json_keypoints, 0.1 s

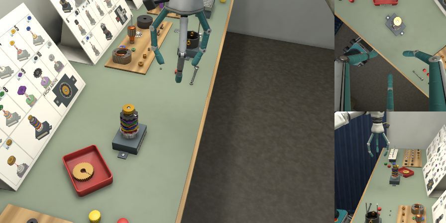R 519 -189 233, 0 0 -100, 31 -95 0, 79, tips 0 -46 199, 40 23 199, -40 23 199. Base. Camera 377 392 643, 19 -70 -68, -95 -31 5
{"arm": {"points": [519.0, -189.1, 352.6, 503.6, -141.5, 232.7, 534.4, -235.7, 232.4], "thumb": [0.0, -46.0, 199.3], "index": [39.8, 22.9, 199.1], "middle": [-39.9, 22.9, 199.4]}, "base": [0.0, 0.0, 0.000]}

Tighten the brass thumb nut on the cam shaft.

{"done": true}
